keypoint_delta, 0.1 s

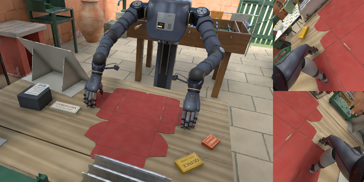R -184 617 908, 3 99 10, -28 11 -96, 96, tips 15 -12 123, 21 106 124, 4 106 125, -13 107 122, -28 104 102. L 272 616 775, 3 100 10, 28 -10 95, 96, tips 15 12 123, 21 -106 124, 4 -106 125, -13 -107 122, -28 -104 102. Base. Camera 1422, 3 52 85, 100 -5 0

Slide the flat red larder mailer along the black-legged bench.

R501509504501501500501500500t500500500i500500500r500500500 L502510505 B500500500
